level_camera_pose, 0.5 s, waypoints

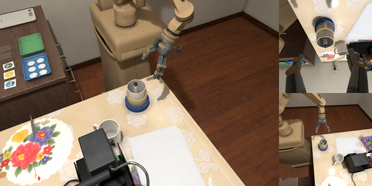R 31 532 573, -49 84 -22, 40 0 -92, 106, tips 0 -61 122, 10 60 123, -10 59 123. Camera 738, -2 77 63, 100 2 0
R508633393451584478540500408106t500500500i500500500m500500500

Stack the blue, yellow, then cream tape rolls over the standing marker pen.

done
